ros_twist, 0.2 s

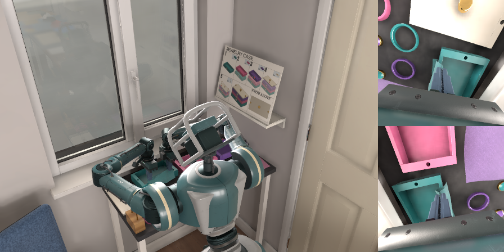R 486 -65 73, -1 1 -100, -100 -9 1, 2. L 475 61 72, 0 1 -100, 100 9 0, 2. Base. Camera -839 611 1240, 73 -44 -52, -53 -85 -2

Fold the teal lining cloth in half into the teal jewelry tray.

right_twist: {linear: {x: 0.022, y: 0.002, z: -0.011}, angular: {x: 0.00, y: 0.00, z: 0.00}}
right_gripper: {position: 0.000}
left_twist: {linear: {x: 0.021, y: 0.002, z: -0.009}, angular: {x: 0.00, y: 0.00, z: 0.00}}
left_gripper: {position: 0.001}
cmd_vel: {linear: {x: 0.000, y: 0.000}, angular: {z: 0.00}}
